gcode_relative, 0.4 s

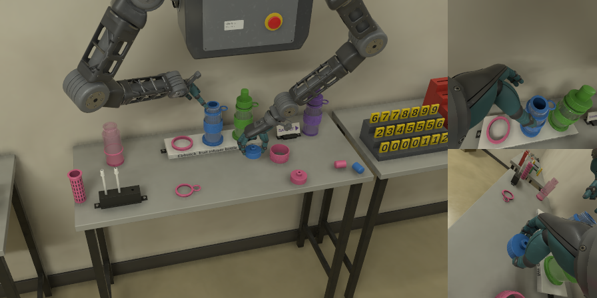R 161 -115 76, 3 1 -100, 17 99 1, 53, tips 15 14 124, 24 82 125, 6 82 125, -10 42 59. L 327 53 224, 9 -60 -80, -99 -14 0, 90, tips 16 6 124, 23 -99 125, 6 -99 125, -10 -40 66. Base. Camera -1210 346 1213, 76 -19 -62, -23 -97 1

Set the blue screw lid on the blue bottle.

T1 G91 G1 X44.2 Y33.7 Z73.0 A-0.5 B-2.5 C-11.2 S37.4
T1 M100 (thumb) 0.2 4.6 -1.5
T1 M100 (index) -0.5 -2.6 -1.0
T1 M100 (middle) 0.3 -3.1 -1.0
T1 M100 (ring) 0.0 0.0 -1.0
T2 G91 G1 X0.4 Y15.4 Z-20.7 A-16.3 B-1.8 C-3.3 S90.5
